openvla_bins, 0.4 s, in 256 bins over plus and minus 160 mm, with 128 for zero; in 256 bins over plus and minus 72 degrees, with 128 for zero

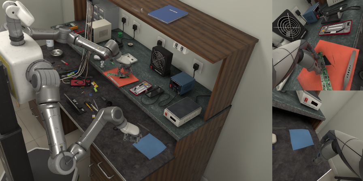R -24 280 1561, -8 77 64, 99 12 -1, 8, tips 17 33 122, 19 68 124, 7 47 80, -11 44 71. L -85 -112 1962, -14 77 63, -99 -8 -13, 7, tips 17 -34 123, 18 -67 123, 7 -47 80, -11 -43 71. Base. Camera 1341, 9 -77 -63

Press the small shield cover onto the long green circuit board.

128 128 128 128 128 128 20 128 128 128 128 128 128 128 128 128 128 128 128 129 123 124 128 128 128 25 128 129 128 128 126 128 128 128 128 128 128 128 128 128 128
